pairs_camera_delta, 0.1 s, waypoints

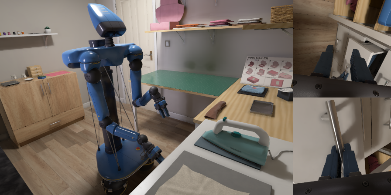R 123 442 1132, 68 66 -33, -36 69 63, 12. L 154 147 1389, 43 90 0, 63 -30 -72, 36. Base. Camera 1380, -6 -93 -36

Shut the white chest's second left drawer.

R: position x=+33 y=+9 z=-28 rotation rx=-0.1 ry=+0.3 rz=+0.1 grip=-12 | L: position x=+1 y=+0 z=-1 rotation rx=+0.1 ry=-0.1 rz=+0.4 grip=+1 | base forward=-1 left=+1 turn_left=+0.0
